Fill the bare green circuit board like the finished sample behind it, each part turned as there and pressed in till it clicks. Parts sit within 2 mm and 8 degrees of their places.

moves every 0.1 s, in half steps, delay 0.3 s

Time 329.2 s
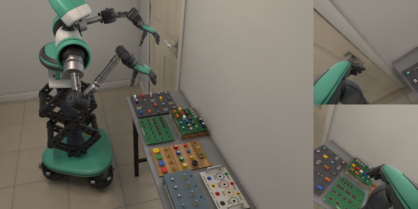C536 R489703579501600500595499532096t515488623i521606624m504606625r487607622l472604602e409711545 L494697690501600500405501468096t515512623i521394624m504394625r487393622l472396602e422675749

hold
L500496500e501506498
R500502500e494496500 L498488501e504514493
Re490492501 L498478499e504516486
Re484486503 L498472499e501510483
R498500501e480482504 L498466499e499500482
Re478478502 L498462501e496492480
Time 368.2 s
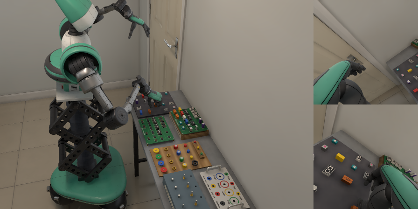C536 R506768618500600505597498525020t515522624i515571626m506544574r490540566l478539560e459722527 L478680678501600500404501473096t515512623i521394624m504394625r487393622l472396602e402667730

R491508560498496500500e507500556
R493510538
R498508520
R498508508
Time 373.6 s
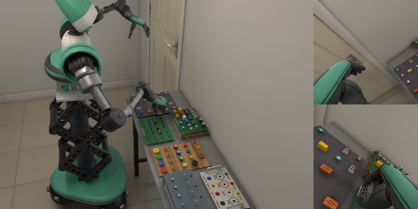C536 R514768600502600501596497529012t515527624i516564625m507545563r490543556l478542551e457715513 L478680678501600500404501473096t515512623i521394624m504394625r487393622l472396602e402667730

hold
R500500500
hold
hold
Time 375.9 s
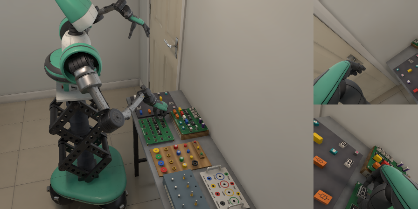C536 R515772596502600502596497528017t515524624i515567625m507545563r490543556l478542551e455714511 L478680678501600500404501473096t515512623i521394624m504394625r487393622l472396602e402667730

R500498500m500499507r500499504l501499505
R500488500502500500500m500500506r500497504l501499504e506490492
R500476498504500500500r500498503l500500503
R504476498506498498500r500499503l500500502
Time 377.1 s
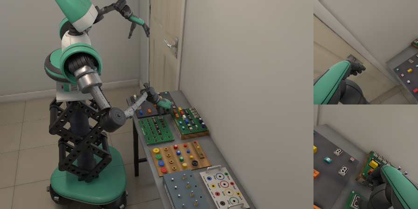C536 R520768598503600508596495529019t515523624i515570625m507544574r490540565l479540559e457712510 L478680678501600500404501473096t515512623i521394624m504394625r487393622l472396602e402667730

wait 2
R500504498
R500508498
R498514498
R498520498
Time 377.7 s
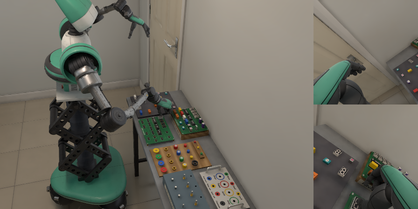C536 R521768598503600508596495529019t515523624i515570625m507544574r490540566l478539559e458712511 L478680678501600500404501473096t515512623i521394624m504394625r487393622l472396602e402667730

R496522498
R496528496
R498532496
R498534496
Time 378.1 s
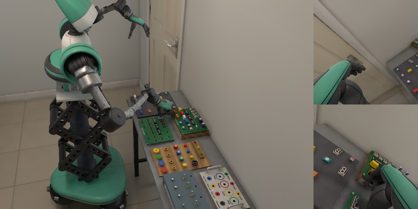C536 R521770598503600508596495529019t515523624i515570625m507544574r490540566l478539559e457713511 L478680678501600500404501473096t515512623i521394624m504394625r487393622l472396602e402667730

R498534496t501498501
Rt501498502
hold
hold
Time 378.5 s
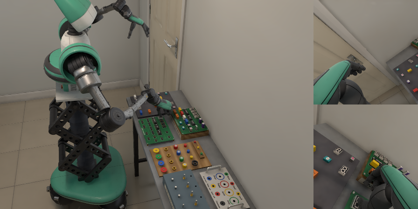C536 R521770598503600508596495529018t514524623i515570625m507544574r490540566l478539559e457713511 L477680678501600500404501473096t515512623i521394624m504394625r487393622l472396602e402667730

R500516498t502497502
R500502500
R496492506
R484486512t501496501
R466480519500500498500
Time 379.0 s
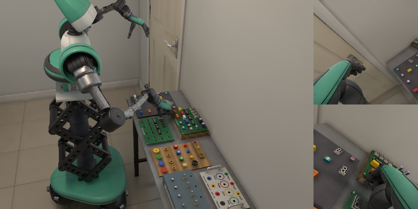C536 R521770598502600508596496529017t515525624i515570625m507544574r490540566l478539559e458713511 L477680678501600500404501473096t515512623i521394624m504394625r487393622l472396602e402668730

R450482529t499500499i499501500
R431486541496500500500t499501499
R419490549i500501500e496522526
R409496555496500502500
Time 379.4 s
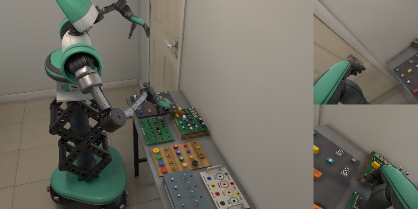C536 R518768600503600508596495529021t516521626i515570625m507544574r490540566l478539559e457713511 L478680678501600500404501473096t515512623i521394624m504394625r487393622l472396602e402668730

R405500555496500502500m499500501
R407506555494500502500
R417510549
R431514541496500502500
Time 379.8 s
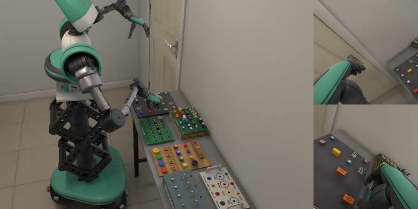C536 R502766609503600506596496529020t515522625i515571625m507544574r490540566l478539559e456718516 L478680678501600500404501473096t515512623i521394624m504394625r487393622l472396602e402667730

R448516531
R468516520498500500500
R482516510
R494510502
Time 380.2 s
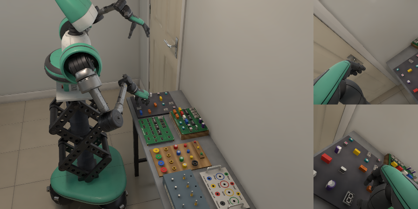C536 R485768619502600502596498529020t515522625i515572625m506544574r490540566l478539559e452725525 L478680678501600500404501473096t515512623i521394624m504394625r487393622l472396602e402667730

hold
hold
hold
R500512500
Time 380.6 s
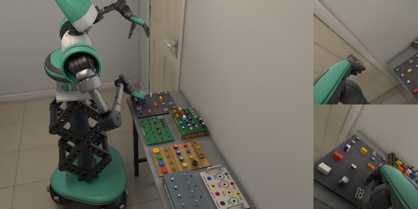C536 R481770621502600502596498529020t515522625i515572625m506544574r490540566l478539559e450728528 L478680678501600500404501473096t515512623i521394624m504394625r487393622l472396602e402667730

R500522498498500502500t500503500i500498500
R498522498t500504499i500497499m500500499
R500512500500500500500t500509498i500493498m500500497r500501498l501501498
R500506500t500501500i499500500m501500500r500501500l501500500
Rt500504500i500497500m501500500r500500499
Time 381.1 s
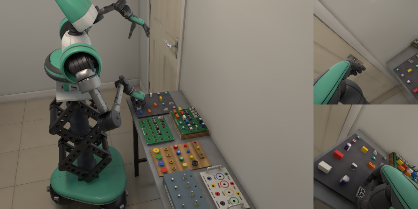C536 R481773621501600501596499529020t515522625i515571625m506544574r490540566l478539559e449728528 L478680678501600500404501473096t515512623i521394624m504394625r487393622l472396602e402667730

Rt501507499i501494500m500500498r500500498l500500498
Rt501509498i502491498r500500497
Ri501493498m500500497r500500497l501500497
Rt501511498i501491498m500500497r500500497l501501498
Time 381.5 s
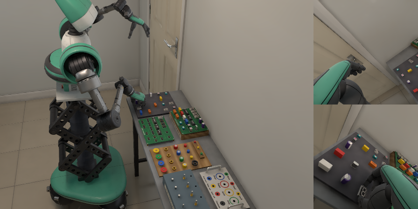C536 R481774621501600501596499529014t515527624i515569625m507543573r490540565l479539559e449728528 L478680678501600500404501473096t515512623i521394624m504394625r487393622l472396602e402667730

R500496500m500500497r500500497l501501498
R500490500m500500497l500500498e508494500
R502488500m500500497r500500497l500500498
R502488500m500500497l500500498
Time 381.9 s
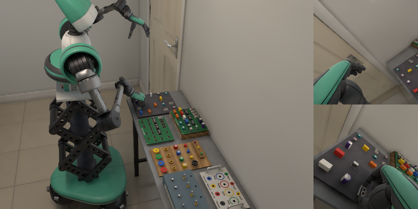C536 R481774621501600501596499529012t515528624i516566625m507544570r490540562l479539556e449728528 L478680678501600500404501473096t515512623i521394624m504394625r487393622l472396602e402667730

R504496500
R508500502i501490497m500501497r500501498l500501498
R508508502
R504514502
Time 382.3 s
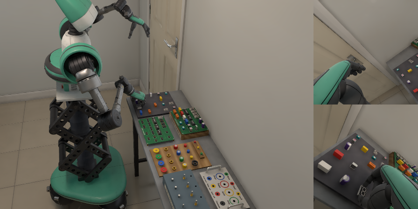C536 R481772621501600501596499529011t515529624i516566625m507544566r490540559l479540553e450727528 L478680678501600500404501473096t515512623i521394624m504394625r487393622l472396602e402667730

R500518500t501510497m500501499r499501499l500501499
R498518500
R498518498
Rr500502499
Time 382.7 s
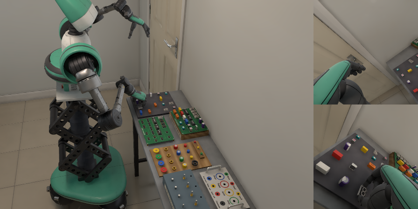C536 R482773622501600501596498529011t515529624i516566625m506545563r490541557l478541551e450727528 L478680678501600500404501473096t515512623i521394624m504394625r487393622l472396602e402667730

hold
hold
R500498500
R502482500
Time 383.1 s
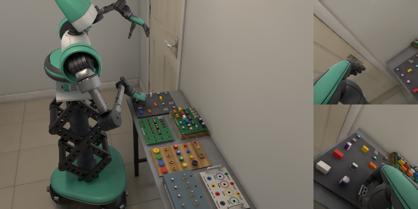C536 R482774622501600502596498529012t515529624i516566624m506545562r490543556l478542551e450727528 L478680678501600500404501473096t515512623i521394624m504394625r487393622l472396602e402667730

R502476500500496500500
R504476496500492500500
R508478490500480500500
R516478484500466500500
R524478480500446500500
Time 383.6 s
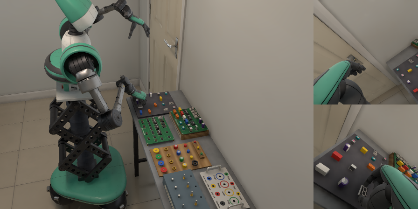C536 R483772622501600501596499529012t515529624i516566625m506545562r490543555l478542551e451727528 L478680678501600500404501473096t515512623i521394624m504394625r487393622l472396602e402667730

R528482474500430500500e541432433
R532482470500422500500
R532486468500420502500
R532486468500420502500
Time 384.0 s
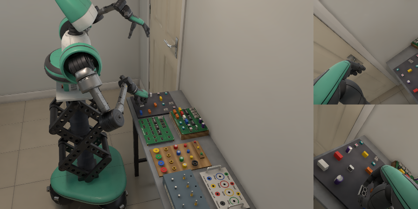C536 R485767619501600501586499550012t515529624i516566625m506545562r490543555l478542551e455721521 L478680678501600500404501473096t515512623i521394624m504394625r487393622l472396602e402667730

R532490468500422502500
R534490469500422502500
R536492469502422502500
R536492469502420502500
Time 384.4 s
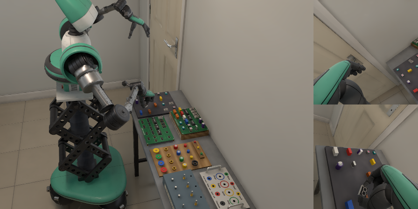C536 R491765613500600500547500588012t515529624i516566625m506545562r490543555l478542551e463706509 L478680678501600500404501473096t515512623i521394624m504394625r487393622l472396602e402667730

R534494471502420502500
R532496470500420500500
R532496470500420500500
R532496470500420502500
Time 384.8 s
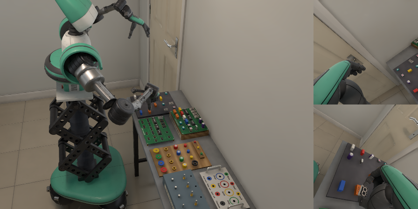C536 R498763606500600500495500600012t515529624i516566625m506545562r490543555l478542551e468698508 L478680678501600500404501473096t515512623i521394624m504394625r487393622l472396602e402667730

R532498470500420502500
R532504470500420500500
R532508470500420500500e537490571
R530514470498420500500
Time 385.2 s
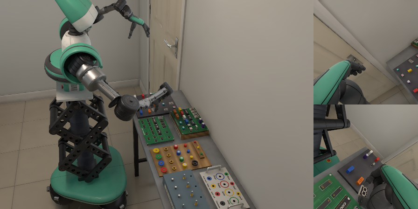C536 R505762600500600500443500582012t515529624i516566625m506545562r490543555l478542551e474698517 L478680678501600500404501473096t515512623i521394624m504394625r487393622l472396602e402667730

R530518472498420500500
R524526476498420500500
R520526482498422500500
R512526488498432498500
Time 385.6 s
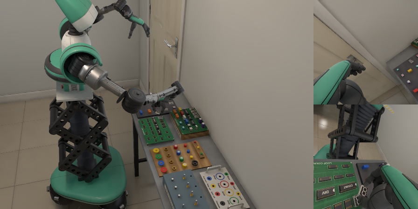C536 R512764594499600500408499540012t515529624i516566625m506545562r490543555l478542551e481697530 L478680678501600500404501473096t515512623i521394624m504394625r487393622l472396602e402667730

R508524492498446498500
R504518494498464498500
R502510498498480498500
hold
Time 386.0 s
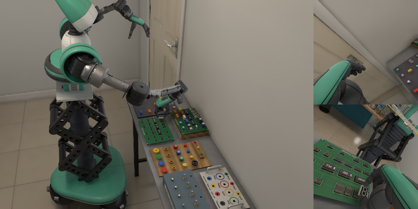C536 R516769591499600500401499489012t515529624i516566625m506545562r490543555l478542551e484697544 L478680678501600500404501473096t515512623i521394624m504394625r487393622l472396602e402667730

R498502500
hold
hold
R500500500
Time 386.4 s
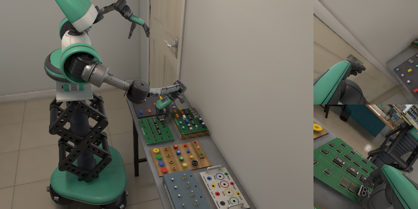C536 R517771590500600499404499472012t515529624i516566625m506545562r490543555l478542551e484697547 L478680678501600500404501473096t515512623i521394624m504394625r487393622l472396602e402667730

hold
R500504498502500500500
R500506498
R500508498
R502506500
R500506500
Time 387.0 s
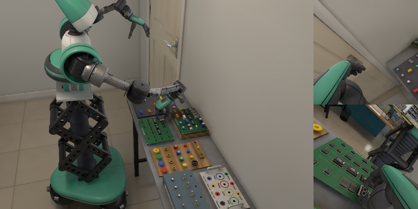C536 R516772590500600499404500472012t515529624i516566625m506545562r490543555l478542551e484697547 L478680678501600500404501473096t515512623i521394624m504394625r487393622l472396602e402667730

R500504500500500498500
hold
hold
R500500500
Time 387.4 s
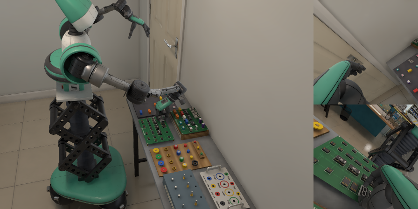C536 R517773590500600500404500472012t515529624i516566625m506545562r490543555l478542551e484698548 L478680678501600500404501473096t515512623i521394624m504394625r487393622l472396602e402667730

R500498500t501508499i500493499
Rt500503500i500498500
Rt500499500i500501500
Rt500499500
Rt500498500i500502500
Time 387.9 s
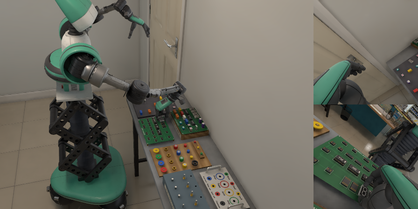C536 R517773590501600500404501472012t515529624i515566625m506545562r490543555l478542551e484698547 L478680678501600500404501473096t515512623i521394624m504394625r487393622l472396602e402667730

Rt500498500i500502500
Rt500498500
Rt500497500m500499502r500499502l500499501
Rt500497500i500501500m500498507r500498504l500498504
Rt500497500i500502500m500498507r500498507l501497504
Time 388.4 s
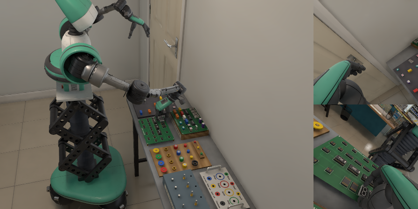C536 R517773590501600500404501472017t515526624i515569625m506545562r490543555l478542551e484698547 L478680678501600500404501473096t515512623i521394624m504394625r487393622l472396602e402667730

R500496500m500499507r500500505l501499505
R500486500498500502500m500500505r500499503
R500476502494500502500m500500504r500500502l500500502
R496476502492500502500r500500502l500500502e508486506
R490482500492500502500r500500502
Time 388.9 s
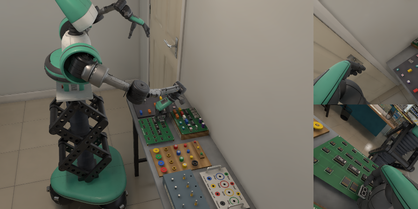C536 R517773590501600500404501472019t515523624i515571625m506543570r490541562l479539555e484698547 L478680678501600500404501473096t515512623i521394624m504394625r487393622l472396602e402667730

R478490494494500502500r500500502l500500502
R468496490494500502500
R468502490m500501501r500499501
R478502494r500499501l501500501
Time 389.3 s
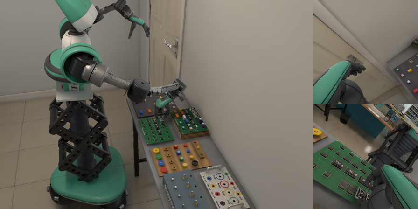C536 R516769590499600495404498472020t515522624i515571625m507543573r490541564l478539558e485695547 L478680678501600500404501473096t515512623i521394624m504394625r487393622l472396602e402667730

hold
R496500500
hold
hold
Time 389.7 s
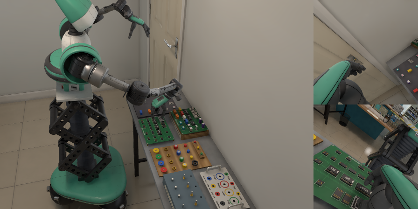C536 R510769588499600492404497472020t515522624i515571625m507544574r490540566l478539559e484696543 L478680678501600500404501473096t515512623i521394624m504394625r487393622l472396602e402667730

hold
R500504498
R500508498
R500514498
R500516500
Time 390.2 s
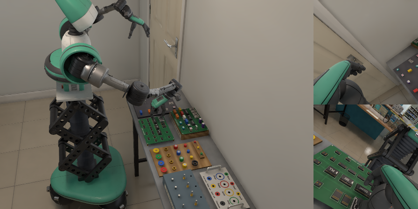C536 R510769588499600492404497472020t515522624i515571625m507544574r490540566l479539560e484696542 L478680678501600500404501473096t515512623i521394624m504394625r487393622l472396602e402667730

R498518500
R498522498
R498524498t499498501
R498526496
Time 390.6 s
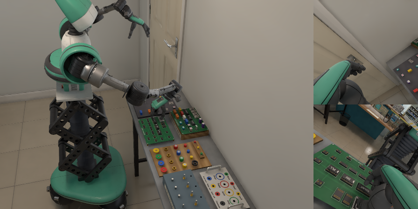C536 R510770588499600493404497472019t515523624i515571625m507544574r490540566l479539560e484697543 L478680678501600500404501473096t515512623i521394624m504394625r487393622l472396602e402667730

Rt499497501
Rt498496501
hold
Rt498495502
